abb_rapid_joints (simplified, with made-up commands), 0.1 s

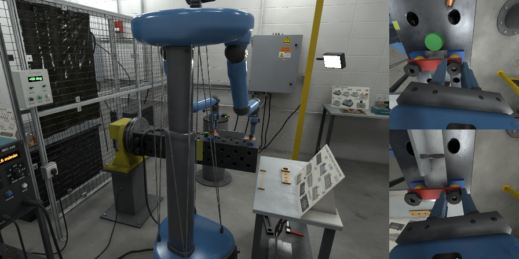R joints -3 20 72 0 -92 71, 560 -189 219, 0 0 -100, 93 37 0, 35. L joints -16 11 86 0 -96 -73, 488 103 218, 0 0 -100, 100 2 0, 35. Torso joints 830. Base. Camera -1107 -709 791, 81 50 -31, 53 -85 1
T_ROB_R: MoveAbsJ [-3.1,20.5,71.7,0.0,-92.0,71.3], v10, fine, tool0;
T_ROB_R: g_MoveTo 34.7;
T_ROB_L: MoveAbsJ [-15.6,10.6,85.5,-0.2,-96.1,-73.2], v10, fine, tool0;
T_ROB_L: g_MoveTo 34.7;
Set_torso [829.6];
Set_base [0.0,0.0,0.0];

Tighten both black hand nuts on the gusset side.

T_ROB_R: MoveAbsJ [-3.0,20.5,71.7,0.0,-92.0,80.1], v10, fine, tool0;
T_ROB_R: g_MoveTo 0.4;
T_ROB_L: MoveAbsJ [-15.8,10.6,85.6,-0.2,-96.2,-82.1], v10, fine, tool0;
T_ROB_L: g_MoveTo 0.4;
